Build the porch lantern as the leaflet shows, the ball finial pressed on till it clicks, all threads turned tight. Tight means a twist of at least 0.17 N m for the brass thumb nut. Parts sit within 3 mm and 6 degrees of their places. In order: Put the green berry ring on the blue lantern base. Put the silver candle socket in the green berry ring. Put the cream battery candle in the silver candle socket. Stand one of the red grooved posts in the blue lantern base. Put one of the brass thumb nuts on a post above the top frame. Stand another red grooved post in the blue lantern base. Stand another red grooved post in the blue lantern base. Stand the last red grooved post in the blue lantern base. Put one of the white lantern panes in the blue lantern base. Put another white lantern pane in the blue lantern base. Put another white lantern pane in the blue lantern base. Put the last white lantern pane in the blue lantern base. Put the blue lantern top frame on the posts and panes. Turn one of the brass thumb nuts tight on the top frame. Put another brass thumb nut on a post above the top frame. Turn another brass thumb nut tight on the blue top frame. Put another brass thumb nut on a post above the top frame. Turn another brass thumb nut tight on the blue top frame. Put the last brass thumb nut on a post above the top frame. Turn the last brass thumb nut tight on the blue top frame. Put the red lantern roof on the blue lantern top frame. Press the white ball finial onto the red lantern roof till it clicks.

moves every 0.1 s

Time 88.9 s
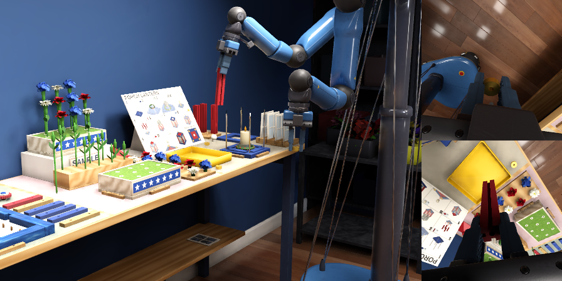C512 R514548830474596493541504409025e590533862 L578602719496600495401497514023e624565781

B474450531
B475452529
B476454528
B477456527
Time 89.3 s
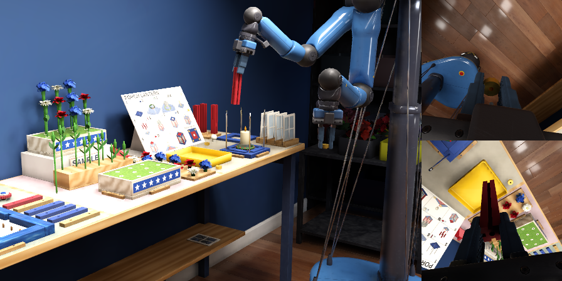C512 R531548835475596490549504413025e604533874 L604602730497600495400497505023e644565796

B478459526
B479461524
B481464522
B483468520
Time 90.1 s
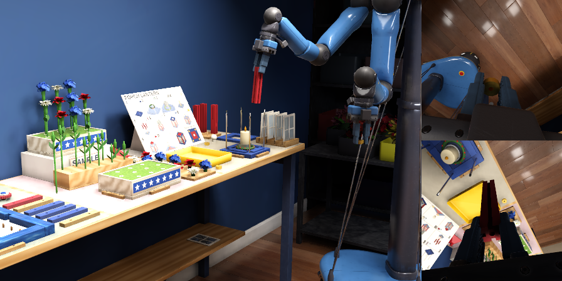C512 R551548844476596487559504419025e620533891 L635602747497600495400497493023e670565820

B494487508
B495491505
hold
B499497502
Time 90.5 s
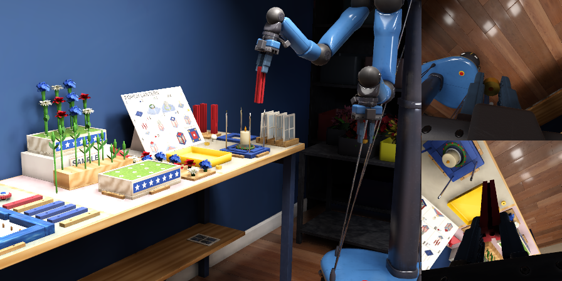C512 R554548845476596487560504420025e622533894 L640602751497600494400497492023e674565823

B501490506
B501479511
B500468516
B500459520
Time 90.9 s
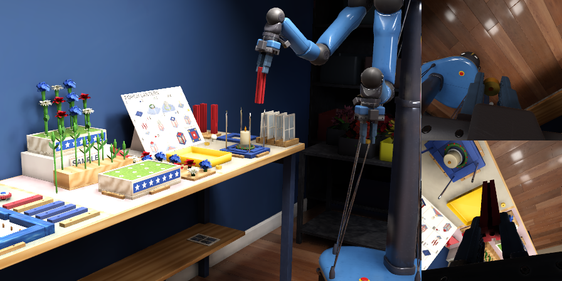C512 R555549848477596487563505423025e622533900 L645603757498600495401497488023e675565830

B501451524
L501497504499500500500 B502446528
B502442531
B502440532
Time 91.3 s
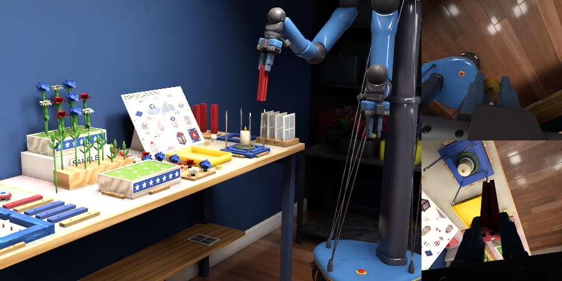C512 R558548862478596484570504428025e620533917 L655602779498600494402497479023e679565852

B502439532
B502440531
B502443530
B502447528
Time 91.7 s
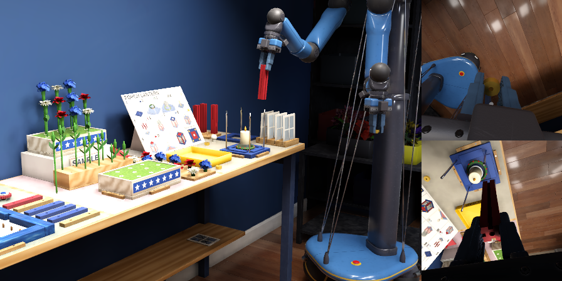C512 R559548874479596482575504435025e616533936 L663603799499600494404497471023e681565877

B502453525
B501460520
B500469516
B500479511
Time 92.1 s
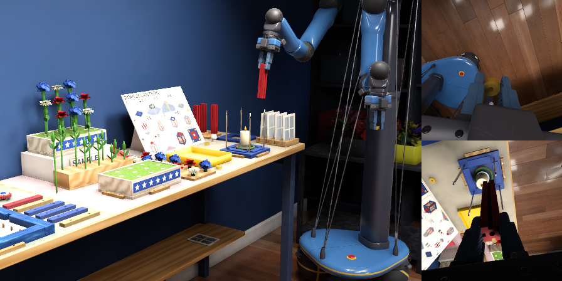C512 R559548884481596481580504440025e612533949 L669602817499600493407497464023e681565895

B500489506
hold
hold
hold
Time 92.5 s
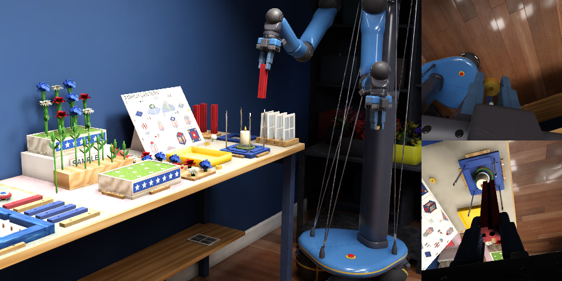C512 R560548884481596481580504440025e612533951 L669603817499600494407497464023e681565897

L500500500
hold
hold
hold
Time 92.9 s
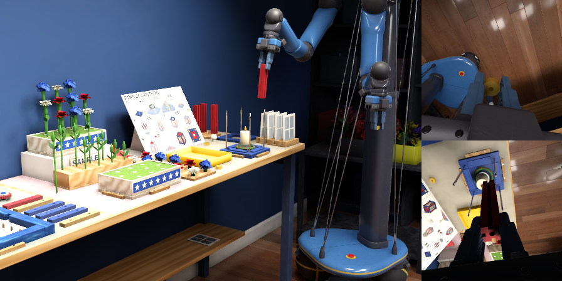C512 R560548884481596481580504440025e612533951 L669602818499600494407497464023e681565897

hold
hold
hold
R492503505
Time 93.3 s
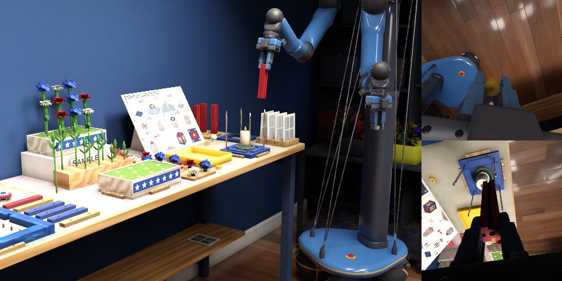C512 R559548884481596481580504441025e612533951 L669603818499600494407497464023e681565898

R483508512501499499500
R474512518
R468515522501499499500
R467516523501499499500
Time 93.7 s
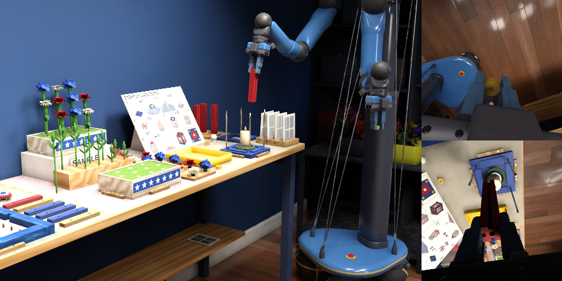C512 R547554892483597482581504442025e607533955 L669603818499600494407497464023e681565897

R469515521501499499500
R477511515501499500500
R486506509501499500500
R494502504
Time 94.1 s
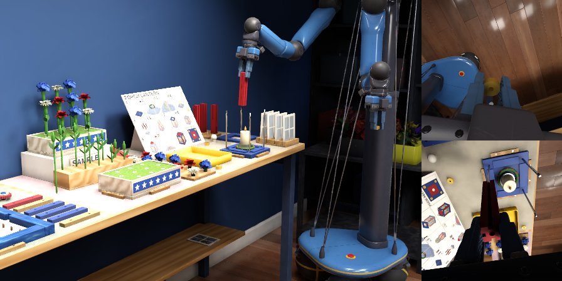C512 R538559898484597483582504443025e602532959 L669603818499600494407497464023e681565898

R499500502
hold
hold
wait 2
R500504500
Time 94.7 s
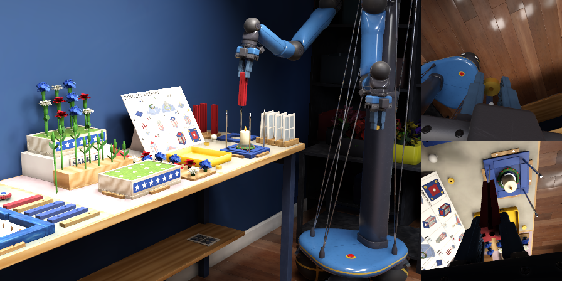C512 R538559898484597483582504443025e602532959 L669603818499600494407497464023e681565898

R500509500
R501511500
R502511501
R501515501
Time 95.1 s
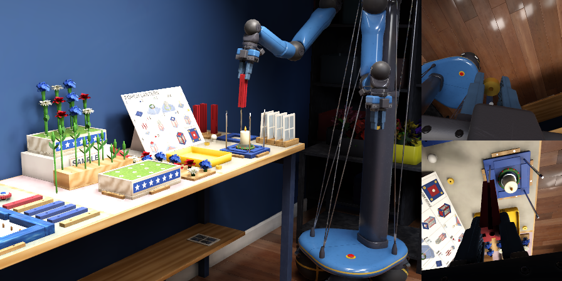C512 R538561898483597483582505443025e602533959 L670602818499600494407497464023e681565898

R500518500
hold
hold
hold
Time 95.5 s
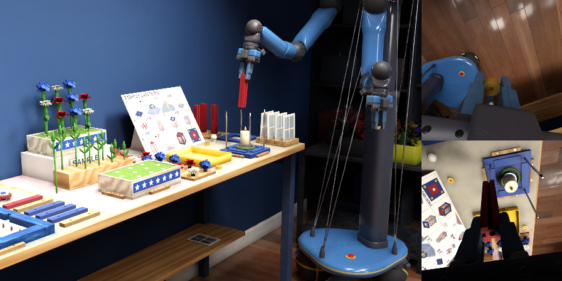C512 R539561898481597482582505443025e603533959 L670602818499600494407497464023e681565898

R498511500
R498505500
R498498500
R499493500
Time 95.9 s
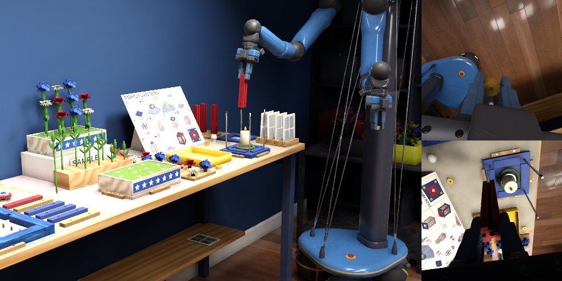C512 R538561898484597483582504443025e602532959 L669603818499600494407497464023e681566897

R500492500
hold
hold
hold
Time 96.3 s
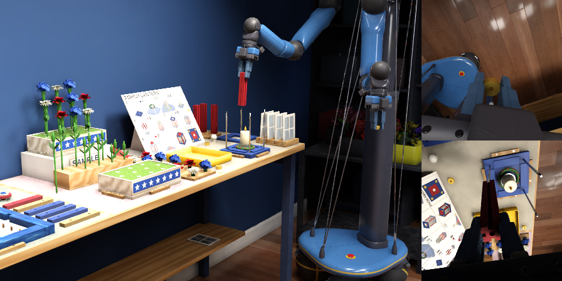C512 R538559898484597483582504443025e601531959 L669602818499600494407497464023e681565897

R499503500
R499507500
R499508500
R500506500
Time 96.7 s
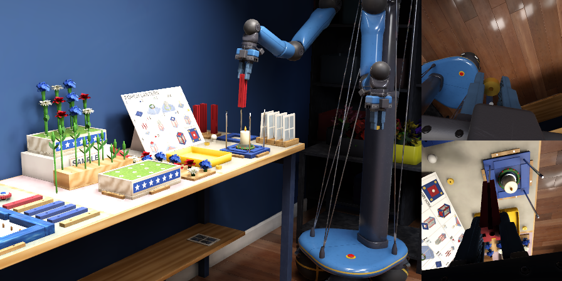C512 R538561898484597483582504443025e602532959 L669603818499600494407497464023e681565897

hold
hold
hold
hold
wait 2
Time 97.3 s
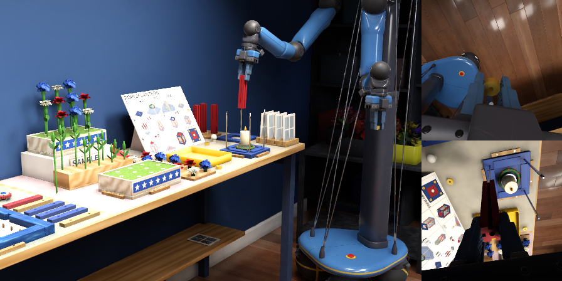C512 R538562898484597483582504443025e602532959 L669603818499600494407497464023e681565897

hold
R501499501
hold
hold
R501504501
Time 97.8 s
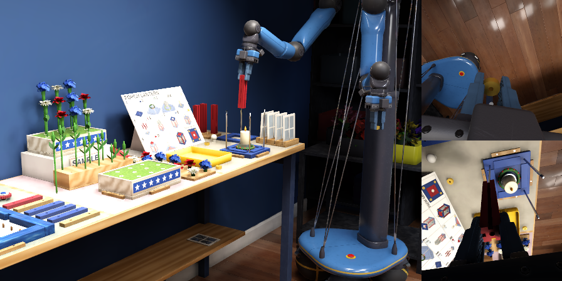C512 R538562898484597483582504443025e602533959 L669603818499600494407497464023e681565897

R502507501
R502508501501500499500
R502507501
hold
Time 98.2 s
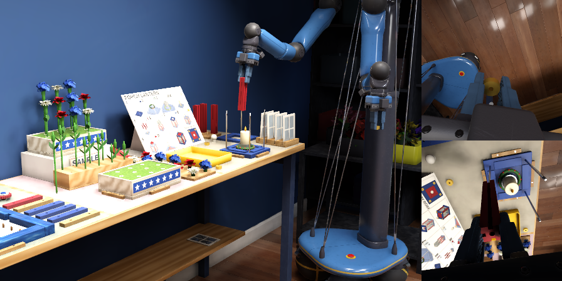C512 R538565898483597483582504443025e603534960 L669603818499600494407497464023e681565898

hold
R501500501
hold
R501502501
R499510500501500497500
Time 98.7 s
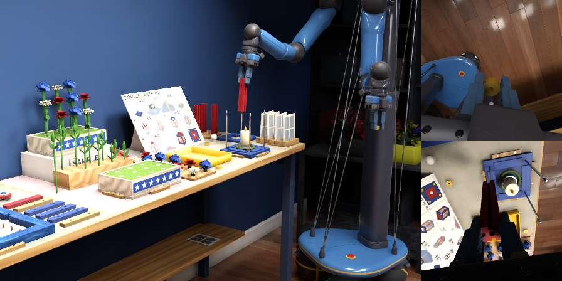C512 R538566898483597483582504443025e603534960 L669603818499600494407497464023e681565898

R496519500501500495500
R495527499501500495500
R496533499
R499537500501500499500
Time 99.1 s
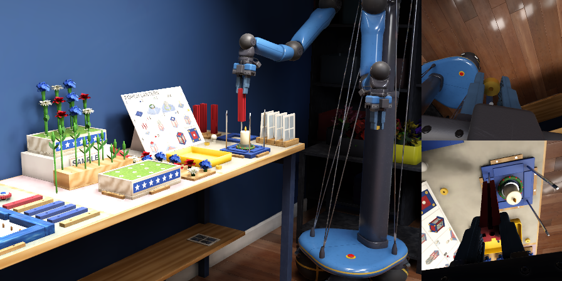C512 R536579898490598485582500443025e601532960 L669603818499600494407497464023e681565898

R500539500
R501541500
R500540500
R500533500
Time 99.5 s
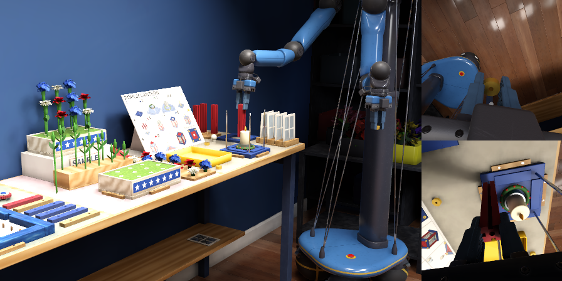C512 R536597898490598486582500443025e601533960 L669603818499600494407497464023e681565898

R500526499
R500518499
R500511500
R501505500
